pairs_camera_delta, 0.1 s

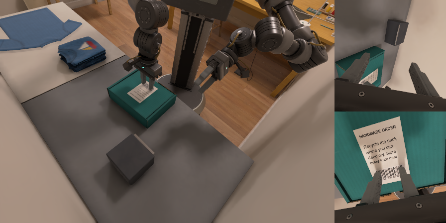R -86 -120 729, -10 56 82, -75 -58 31, 34. L 117 -89 599, -69 72 7, -31 -21 -93, 77. Base. Camera 625, 10 -56 -82

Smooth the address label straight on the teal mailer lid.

R: position x=+2 y=+1 z=+7 rotation rx=+0.1 ry=+0.1 rz=-0.1 | L: position x=+0 y=+0 z=+0 | base forward=+0 left=+0 turn_left=+0.0
